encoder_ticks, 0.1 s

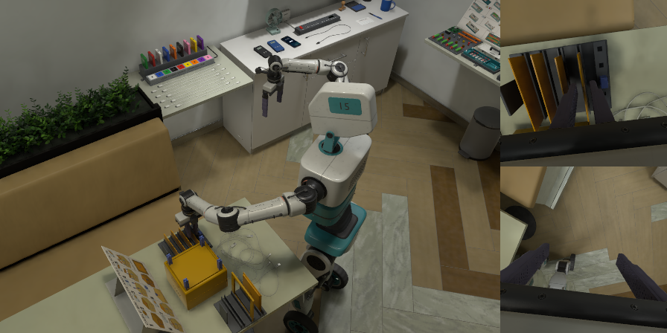R joints 125 40 -110 82 -65 98 -142, 501 -259 392, 0 0 -100, 0 -100 0, 128. L joints 86 52 -111 72 -85 66 -2, 521 405 66, 0 0 -100, -36 -93 0, 24. Torso joints 391. Base. Camera -399 1376 1906, 37 -59 -72, -84 -55 2
3474,2507,793,2978,1313,3157,435,128,3027,2642,784,2864,1086,2802,2022,24,391,0,0,2048

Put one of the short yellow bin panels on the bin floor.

3474,2507,793,2978,1313,3157,435,128,3024,2642,784,2864,1085,2798,2022,24,391,0,0,2048
